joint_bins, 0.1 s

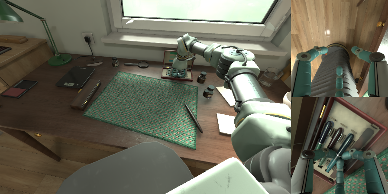R joints 88 45 -97 50 -119 88 13, 639 -487 759, 17 -11 -98, -83 53 -20, 11, tips 0 -17 133, 11 7 131, -7 6 131. L joints 99 82 -79 126 -126 134 -4, 325 405 901, 0 0 -100, 100 0 0, 71, tips 0 44 147, 37 -22 147, -37 -22 147. Torso joints 214. Base. Head -23 46. Camera 99 -31 1251, 64 -27 -72, -39 -92 0

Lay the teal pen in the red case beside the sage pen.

128 128 128 128 128 128 128 19 128 126 129 130 129 129 125 130 129 128 128 128 128 128 128 128 128 128 128 128 128 128 128 128 128 128 128 128 128 128 128 128
